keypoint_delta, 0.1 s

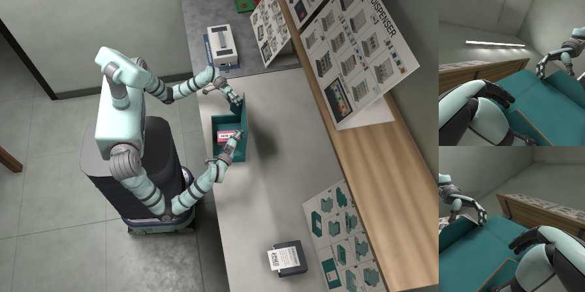R 24 1340 787, 46 57 68, 28 -82 50, 63, tips 12 0 104, 18 75 106, 3 76 105. L 16 1342 973, 51 57 -64, -32 82 48, 63, tips 14 0 105, 18 -75 106, 3 -76 105. Base. Camera 1526, -4 87 49, 100 4 0

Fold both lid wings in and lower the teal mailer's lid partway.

R500501500501496503499503498t502500500i500500500m500500500 L500500500506485491495513507t500493500i500500500m500499500 B500500500
